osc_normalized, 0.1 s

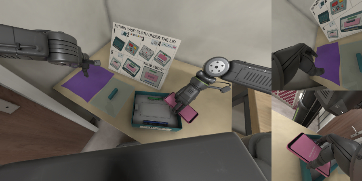R 278 -241 936, 0 0 -100, -52 85 0, 66, tips 13 -1 105, 20 78 106, 5 77 105, -9 35 47, -18 35 43. L 468 174 1026, 2 18 -98, -100 -4 -3, 27, tips 12 -12 104, 12 -66 105, 5 -36 62, -9 -34 55, -18 -33 50. Base. Camera 122 -10 1351, 54 -7 -84, -12 -99 0

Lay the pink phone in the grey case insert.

[0.014, 0.055, -0.001, -0.003, -0.006, 0.117, -0.27, 0.000, 0.000, 0.000, 0.000, 0.000, 0.000, 0.000, 0.000, 0.000, 0.000, 0.000, 0.000, 0.000, 0.000, 0.000, 0.000, 0.000, 0.000, 0.000, 0.000, 0.000, 0.34, 0.000, 0.000, 0.000, 0.000, 0.000, 0.000, 0.000, 0.000, 0.000, 0.000, 0.000, 0.000, 0.000, 0.000, 0.000, 0.000, 0.000, 0.000]
